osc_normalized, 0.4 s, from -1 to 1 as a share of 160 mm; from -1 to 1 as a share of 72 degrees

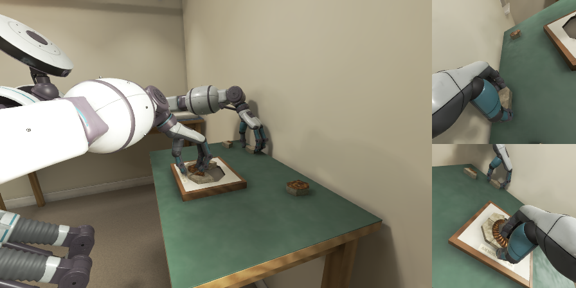R 598 -313 47, 1 -1 -100, 100 -4 1, 32, tips 22 29 153, 30 80 154, 6 82 154. L 936 -177 29, 0 -1 -100, -26 96 -1, 62, tips 22 -16 153, 30 -98 154, 6 -98 155. Base. Camera 394 -943 333, 41 86 -30, 90 -43 -3

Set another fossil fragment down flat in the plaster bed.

[-0.002, -0.001, -0.012, 0.000, 0.000, 0.000, 0.71, -0.001, -0.008, 0.003, 0.000, 0.000, 0.000, 0.000, 0.000, 0.000, 0.000, 0.000, 0.000, 0.000, 0.000, 0.000, 0.23, -0.001, -0.020, -0.003, 0.000, 0.016, -0.005, 0.000, 0.022, -0.003, 0.000, 0.000, 0.000]
